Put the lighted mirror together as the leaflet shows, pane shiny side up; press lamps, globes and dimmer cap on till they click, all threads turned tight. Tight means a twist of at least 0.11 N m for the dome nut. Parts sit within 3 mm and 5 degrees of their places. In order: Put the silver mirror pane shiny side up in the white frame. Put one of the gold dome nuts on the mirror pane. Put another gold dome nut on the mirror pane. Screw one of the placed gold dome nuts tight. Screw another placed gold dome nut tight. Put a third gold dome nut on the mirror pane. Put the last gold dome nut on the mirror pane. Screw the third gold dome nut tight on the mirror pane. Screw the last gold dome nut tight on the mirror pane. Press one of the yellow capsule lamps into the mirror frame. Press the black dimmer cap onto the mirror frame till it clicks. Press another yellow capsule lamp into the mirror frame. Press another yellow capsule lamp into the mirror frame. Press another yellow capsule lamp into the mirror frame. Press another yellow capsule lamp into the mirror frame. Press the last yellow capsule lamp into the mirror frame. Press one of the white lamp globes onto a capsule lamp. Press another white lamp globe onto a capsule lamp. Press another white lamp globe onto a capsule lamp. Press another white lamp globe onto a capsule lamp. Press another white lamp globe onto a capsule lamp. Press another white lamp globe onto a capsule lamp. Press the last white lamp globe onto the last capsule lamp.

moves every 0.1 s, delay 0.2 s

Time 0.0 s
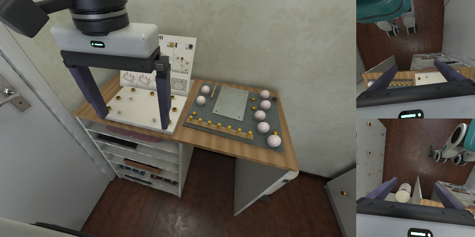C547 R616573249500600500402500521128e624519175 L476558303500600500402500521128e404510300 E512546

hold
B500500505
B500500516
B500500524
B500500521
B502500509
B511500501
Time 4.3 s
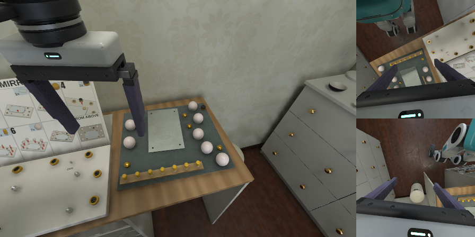C545 R607574278500600500400500495128e634520209 L458559294500600500400500495128e388511272 E497545

hold
hold
hold
hold
hold
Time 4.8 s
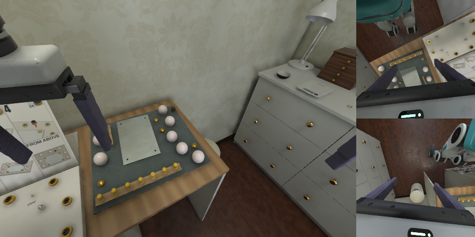C544 R599574292500600500402500481128e635520228 L449559287500600500402500481128e383511256 E489544

hold
Re501504501
Re502509504
Re503512505
R500500500500506500460 L499503502500500500460
R500500500500524500460 L497512509501499500460
R500500500500541500460 L495521518501498500460
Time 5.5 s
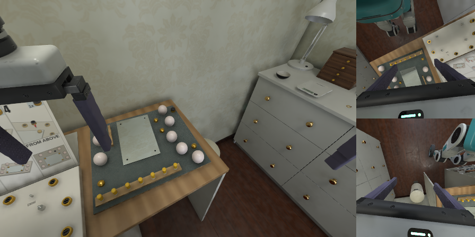C544 R599574292500600500401500485128e636524229 L449559287500600500402500481128e383511256 E489544

R500500500500547500500 L493531527502497501460
R500500500500548500500 L491538533503496501460
R500500500500548500460 L491541535503496501460
R499500500500548500470 L490541535503496501460
R500500500500548500500 L491541535503496500460
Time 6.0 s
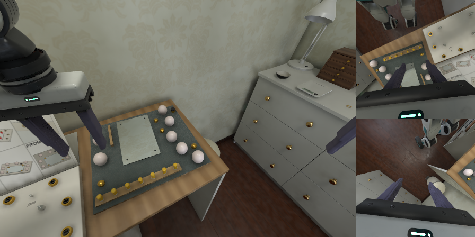C544 R599574292500600500424500565088e635520228 L445577302498600503403499475048e383520260 E489544

R500500500500548501500 L491541535504496500471e504516508
R500500500501548501500 L490541535504496501500e506514509
R500500500501547500500 L490541536504496501500
R500500500500547500500 L491541535503496501500
R500500500500548500500 L491538533503496501500
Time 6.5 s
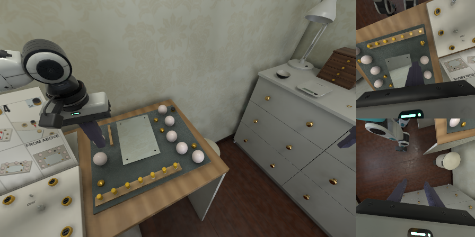C544 R599574292500600500506500600060e633514226 L439599321497600508405499468000e386530266 E489544

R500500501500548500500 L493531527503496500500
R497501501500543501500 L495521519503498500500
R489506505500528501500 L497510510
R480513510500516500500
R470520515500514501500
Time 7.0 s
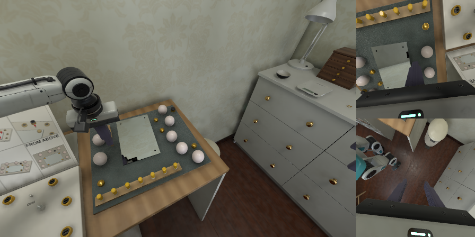C544 R598574293500600500573500568060e631509225 L436614333496599510407500463000e390537270 E489544

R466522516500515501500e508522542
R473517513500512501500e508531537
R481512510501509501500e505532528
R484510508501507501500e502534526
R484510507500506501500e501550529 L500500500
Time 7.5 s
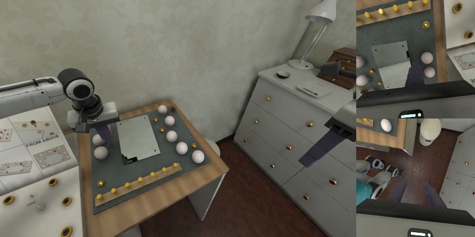C544 R583585300499600500588501547060e635521246 L436614334495599511407500463000e390537270 E489544

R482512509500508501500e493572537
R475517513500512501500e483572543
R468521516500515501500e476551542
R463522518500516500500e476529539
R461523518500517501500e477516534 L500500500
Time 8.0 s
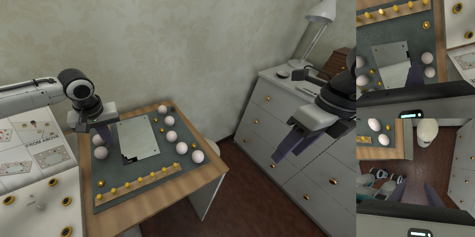C544 R570593307497600500596503528060e629553266 L436614334495599511407500463000e390537270 E489544

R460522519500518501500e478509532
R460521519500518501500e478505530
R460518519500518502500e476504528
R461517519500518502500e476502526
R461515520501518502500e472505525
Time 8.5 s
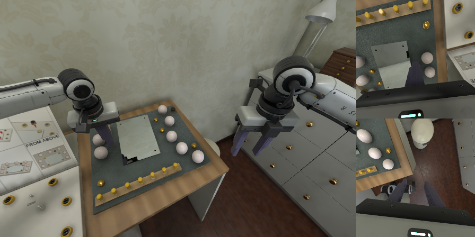C544 R548605317496600500600504495060e615559285 L436614334495599511407500463000e390537270 E489544

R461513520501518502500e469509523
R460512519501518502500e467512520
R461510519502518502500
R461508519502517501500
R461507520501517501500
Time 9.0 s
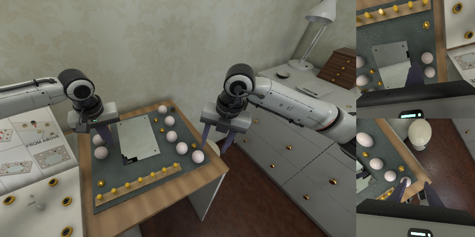C544 R526612328494600503592507461060e597564298 L436614334495599511407500463000e390538270 E489544

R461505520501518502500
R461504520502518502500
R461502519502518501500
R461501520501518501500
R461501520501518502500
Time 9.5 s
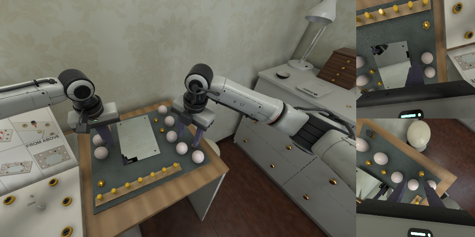C544 R504614339494600507573509433060e575566305 L436614334495599511407500463000e390538270 E489544

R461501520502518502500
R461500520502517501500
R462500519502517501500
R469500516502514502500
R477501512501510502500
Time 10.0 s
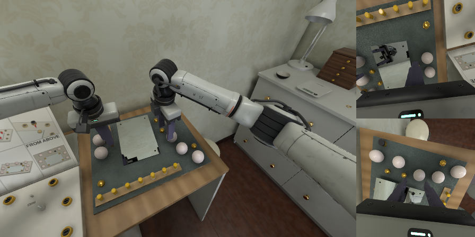C544 R483615349496599510546511412060e551562308 L436614334495599511407500463000e390538270 E489544

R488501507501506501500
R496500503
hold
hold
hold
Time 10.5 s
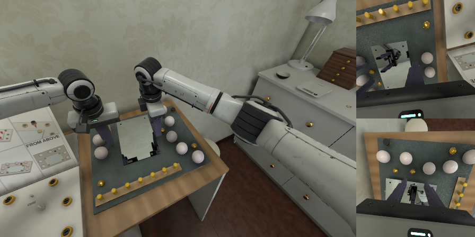C544 R476615353496599512537512408060e543560307 L436614334495599511407500463000e390538270 E489544

R502506500500500501500 L503504504501500500500
R504512501500501501500 L506508508
R503518501 L505515506501500501500
R501521500 L502521502
R500519500 L500523500
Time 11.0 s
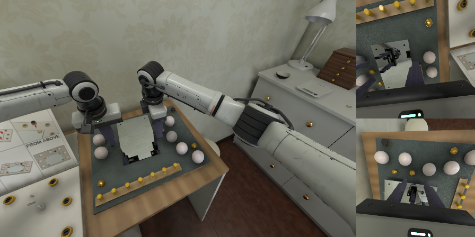C544 R477618353495599512536513408060e544561307 L437617336495599512407500463000e391539271 E489544

R500516500 L500520500
R500511500 L500515500
R500507499 L500509500
R497503499 L502504501
R495501498 L505501502e504497504
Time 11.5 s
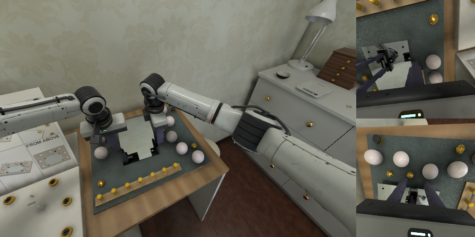C544 R477627353495599512536513408060e544565305 L438627336495599513407500463000e393544272 E489544

R492501497 L507500503
R492500496 L508500503
R491500496 L509500503
R491500496500499502500
hold
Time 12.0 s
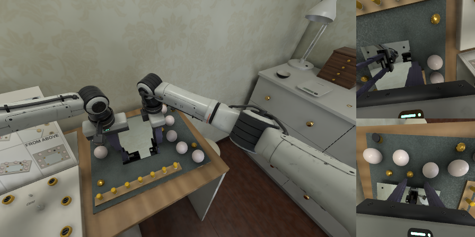C544 R477626353497599512536513408060e543565306 L439627337493599512407498462000e395543274 E489544

hold
R491493496 L509493503500501497500
R491485496498499502500 L509484503
R491474496496499501500 L509472503498501496500
R491467494493499500500 L509466501495500495500
R493467492492498500500 L512466498494499494500
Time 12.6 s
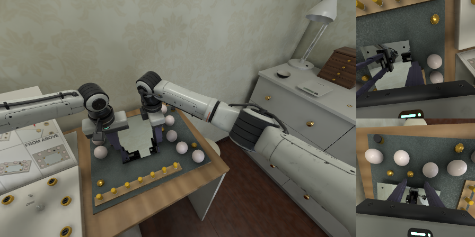C544 R477624353498599511536512407060e542563306 L439624336493599511407497462000e395541274 E489544

R495472490492496500500 L515471493494498494500
R495481491495490501500 L519479488497492496500
R496489492498485502500 L523489483500486497500e497493498
R497495490499482503500 L527494479501483497500e497494497
R498498488499481503500 L529496478502482497500
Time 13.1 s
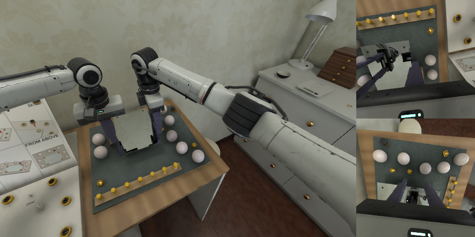C544 R478610351502600500545499411060e538553307 L442610331497600498412497453000e396536274 E489544

R498500486498480502500 L530497478502482497500
R497498485498480502500 L530496479502482497500
R496498483498481502500 L529497480502482498500
R496499483498481503500 L530496481503482498500
R496499482497480502500 L530496483503482497500
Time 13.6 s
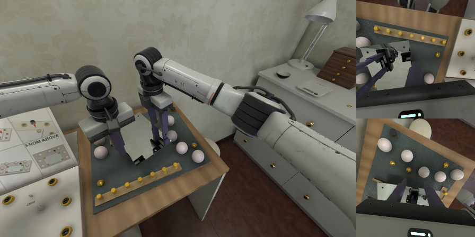C544 R482609348502600501573499431060e544555309 L454610317498600498432497426000e395535274 E489544

R496499482497481502500 L529496485503482497500
R495499483497484502500 L523497490503485498500e507497505
R495500484497488502500e502505499 L518497495503489498500e506496505
L511497501503493498500
R495500490497497501500
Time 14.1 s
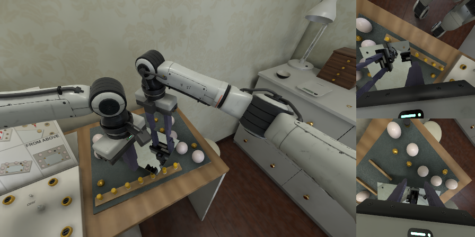C544 R483610343501600502590500457060e548558309 L466611305498600498458497409000e399536277 E489544

hold
hold
B500500501
B500500506
R494500491 B500500515
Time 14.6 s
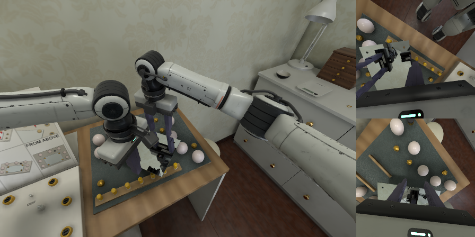C544 R483609342501600501592499460060e548557309 L467610304499600497461497408000e399535277 E489544

B500500525
B500500535
B500500545
R493499491 L502496508 B500500553
B500500560
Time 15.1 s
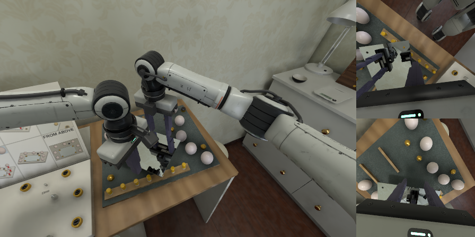C544 R483610342501600501592499460060e549557308 L467610304499600497461497408000e400535279 E489544

B500500566
R494500491 B500500572
B500500575
B500500577
R494499491498499502500 B500500578
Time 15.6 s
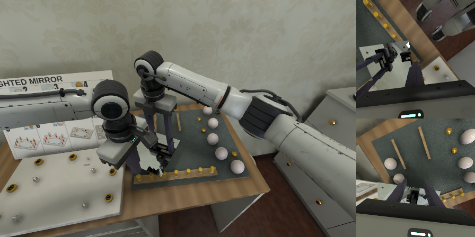C544 R482610342502600501592499460060e550557307 L467610303499600497461497408000e401535280 E489544

B500500577
B500500575
B500500571
B500500566
R495500491 B500500560
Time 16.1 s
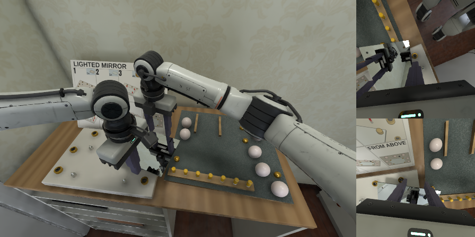C544 R482609342502600502592499460060e548557309 L467610303499600497461497408000e399535277 E489544

B500500552
B500500544
B500500535
R495500492 B500500525
L504497509 B500500515
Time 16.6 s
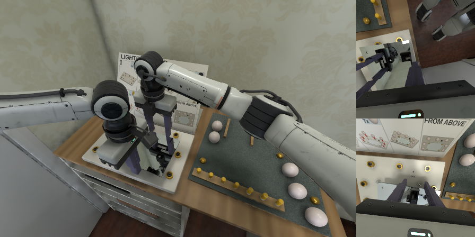C544 R482610342502600502592499460060e548557309 L467610303499600497461497408000e399535277 E489544

R496499492
L504496509
L504496509
R495500491
hold
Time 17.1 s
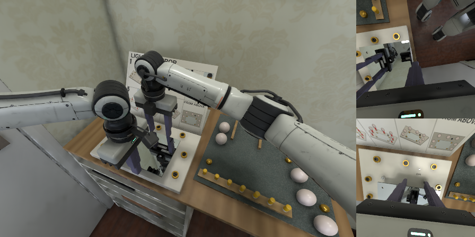C544 R483609342502600502592499460060e548557309 L467610304499600497461497408000e399535277 E489544

hold
R489502501 L498499518
R483506510497498502500 L493503527503499498500
R483513509 L494510526
R488518502 L497515519
R492512496 L501510513504499499500
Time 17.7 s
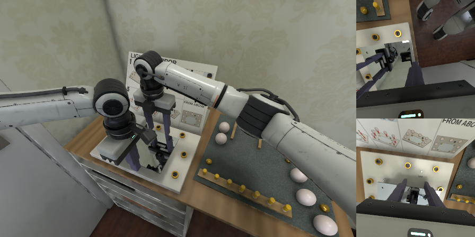C544 R480612347501600501592499461060e542556308 L465612308499600496462496408000e399537277 E489544

R493504493
hold
hold
hold
R493503492498498502500 L502499509
R492506492498498503500 L501502509504499500500
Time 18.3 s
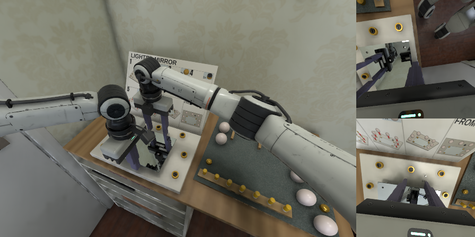C544 R479616349501600502592499461060e541556308 L464617310499600497462496407000e399539277 E489544

R492508491498498503500 L501504508
R492508491 L502504508504499500500
R493507491498498502500 L502504508
R494506491 L503503509
R494505491
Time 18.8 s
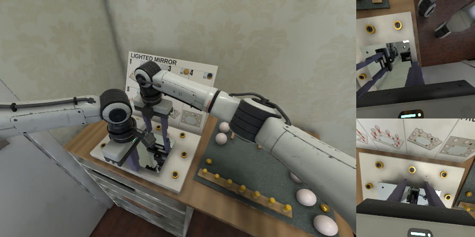C544 R478620349500600503593501462060e542558307 L463620310497600498463497407000e400540277 E489544

L503498509
hold
R494500491
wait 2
R494503491 L502499509
R494506491 L502502508
hold
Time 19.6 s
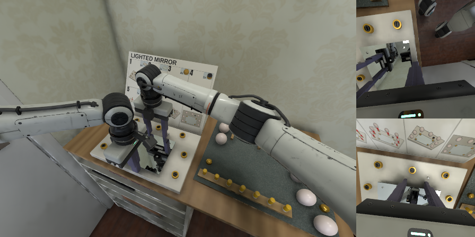C544 R478621349499600503593502463060e542559307 L463622310497600498463497407000e400541278 E489544

hold
R495501494 L501499506
R496501497 L500499503
R498501500 L499499500
R499501502 L498499497
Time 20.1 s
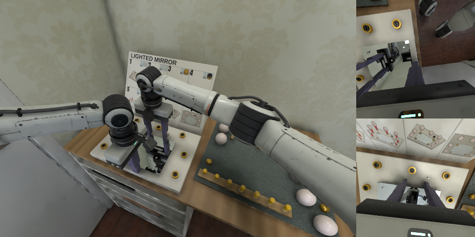C544 R478623349499600503593502462060e541560307 L463623310497600498463497407000e400542277 E489544

R500500502
hold
hold
hold
hold
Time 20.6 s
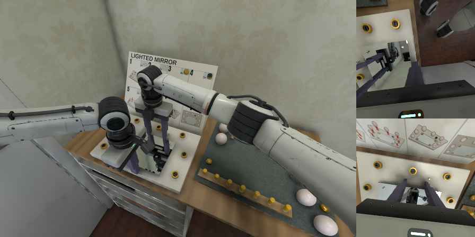C544 R477623350498600501593502463060e540559307 L463622310498600501463500407000e398542276 E489544

R501487501 L500497500
R501474501500500500472 L500495500
R505464500 L500493500e501493501
R510463500500499500500 L500491499
R515473501500494500500 L500487499
R519487500499488500500 L500485500500500500532
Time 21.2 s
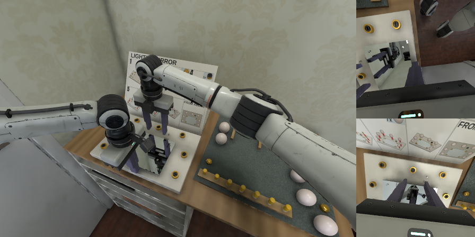C544 R479610350498600501593502464058e544553309 L463620310498600501463500407000e398539276 E489544

R525496500499484499500 L500484501
R531500501500482499500 L501483501
R534502500500481500500 L502483501
R536502500499481500500 L504485501
R536501501499482499500 L507488502
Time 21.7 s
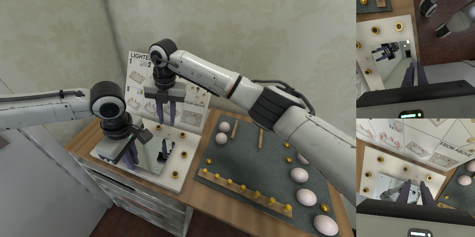C544 R492605350498600501599502489032e558553311 L463611310498600501463500407031e398535276 E489544

R535501501500482499500 L508491503500499500500
R535502501500481500500 L510494504500498500500
R536502501499481500500 L513496505500497500500
R536501501499482499500 L515498506500497500500
R535500500500482499500 L517500506500497499500
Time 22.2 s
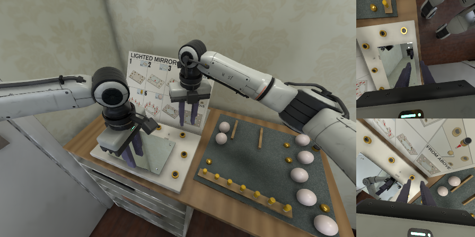C544 R512606351498600500597502526032e576554309 L468606311498600501465500406032e402533279 E489544

R535501500500482500500 L517501506500497499500
R536501501500482500500 L517501506500497500500e517497508
R536501501500481499500 L516501506500498500500
R535501501500481499500 L515501506500498499500
R535501501500482500500 L512501504500498499500
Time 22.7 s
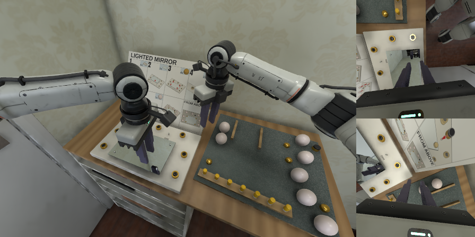C544 R532606351499600500582501558032e591553304 L477605315498600500471500404032e411532283 E489544

R534501501500483500500 L510501504500498500500
R528501501500485499500 L508501503
R521501501499489499500 L505501502
R511500500499494500500 L502500501
hold
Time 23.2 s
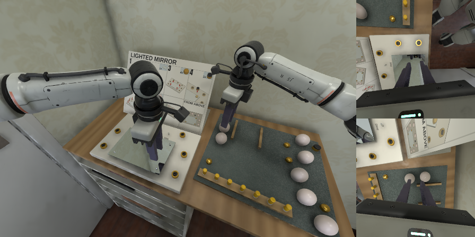C544 R549607352500600500559500581032e602552298 L482606317498600500474499404032e416533285 E489544

R500500500
hold
B500500499
B500500489
B500500472
R502500500 L501500500 B500500455
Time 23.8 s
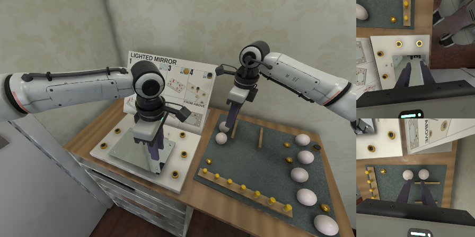C544 R551607352500600499557501582032e603551298 L483606317499600500474499404032e416533285 E489544

L502500500 B500500445
B500500444
B500500451
B500500464
B500500483
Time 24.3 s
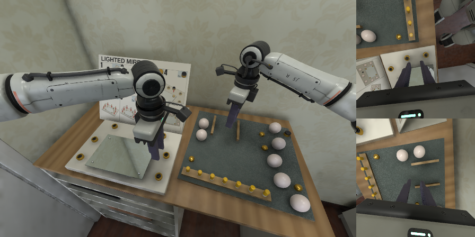C544 R552607352500600500557501582032e603551298 L483606317499600500474499404032e416533285 E489544

R498500500 L498500500
L498500500
hold
hold
R509500503500496500500 L506500502500499500500
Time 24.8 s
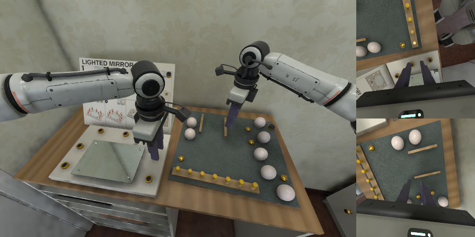C544 R551607352500600500557501582032e603551298 L483606317499600500474499404032e416533285 E489544

R518500507500491500500 L512501504500498500500
R529501510500487500500 L520502507500497500500
R535502513500484500500 L526502510500496499500
R538501514500483500500 L530503511500495499500
R537502513500483500500 L530506511500494499500
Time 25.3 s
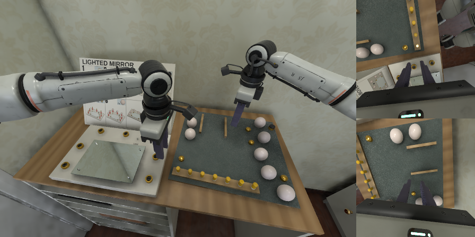C544 R561607355500600499543501590032e606550296 L489606319499600500477499403032e424534288 E489544

R531505511501484499500 L525511509
R523509508501487499500 L517515507501498500500
R516516505500492499500 L509516504
R510520503 L504513501
R504513502 L501507500
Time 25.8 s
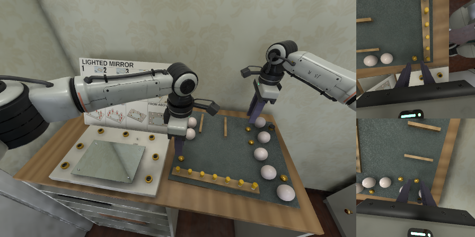C544 R577610361500600500516500599032e609550294 L502612324499600499484499401032e437539289 E489544

L500503500
hold
hold
hold
R500508500501501501500 L500507500e501499500
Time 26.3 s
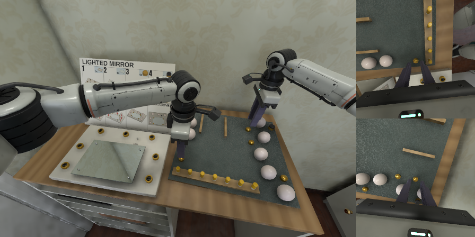C544 R579615362501600499515500599032e609551293 L503615324500600500484500401032e437540289 E489544

R501516499 L499516499
R501522499 L500522499
R500525499 L500525500500500499500
R499521500 L500521501
R500515500 L499515501
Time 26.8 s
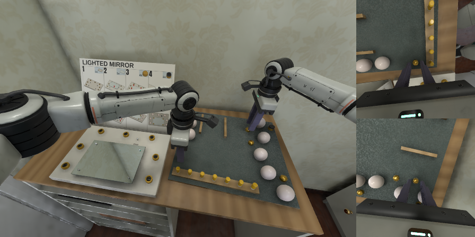C544 R579624361500600500516500599032e609554292 L503624324500600499484499401032e438544289 E489544

R501508500 L500508500
hold
hold
R500500500500500500468 L500501500500500500468
hold
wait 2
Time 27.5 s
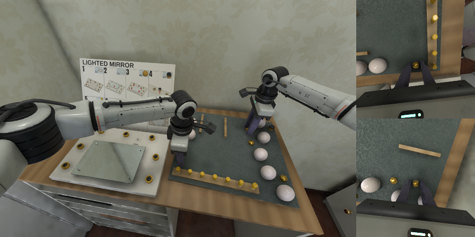C544 R580628362500600500516500599032e609556292 L503628324500600500484500401032e438547289 E489544

hold
hold
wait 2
R500489500 L500495500
R500475500 L500487500
R498462499 L500477500
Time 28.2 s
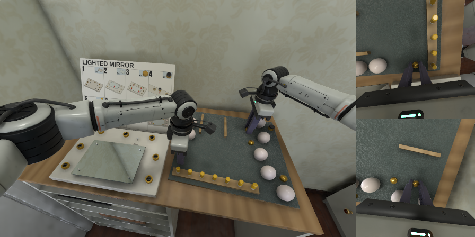C544 R580628361500600500516500599021e609555292 L503628324500600500484500401020e438546289 E489544

R495456498500499500500 L499471500
R489465495500496500500 L498468500e496480501
R481479491499493500500 L496468500
R472490486499488500500 L491474501500498500500
R464495483500484500500 L484483502499496500500
